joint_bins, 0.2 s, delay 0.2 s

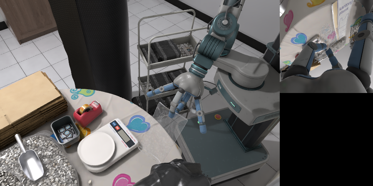R joints 56 -104 -4 137 12 7 12, 482 126 187, 57 33 -75, 64 38 66, 0, tips 0 -12 159, 119 0 142, 0 6 158, -118 0 143. Torso joints 514. Camera 726 522 824, -19 -62 -76, -96 29 -1

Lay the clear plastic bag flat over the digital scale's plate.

128 127 126 127 129 131 128 0 128 128 128 129 128 127 128 128 128 128 128 128 128
